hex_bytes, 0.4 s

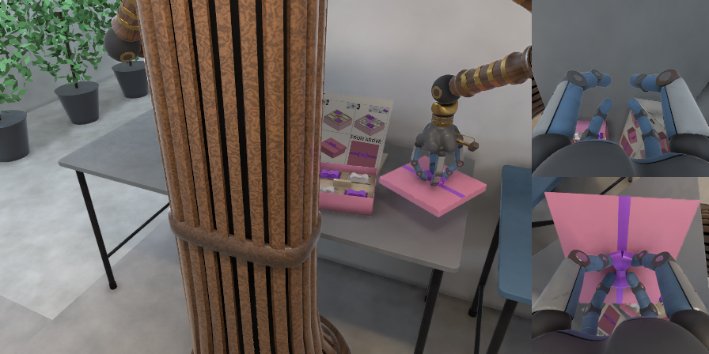R 509 705 1154, 5 100 1, -98 5 18, 35, tips 0 -28 179, 31 5 180, 3 26 178, -25 -2 178. L -117 668 1568, 0 100 0, -49 0 87, 52, tips 0 36 179, 36 0 179, 0 -36 179, -36 0 179. Base. Camera 858, -1 52 86, 100 3 0

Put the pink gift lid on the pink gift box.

6D6CA87C382A7E64BAE638008008008008008008008008008008008007FD80A807800800800BB1800800800800800800800800800800800800800800800
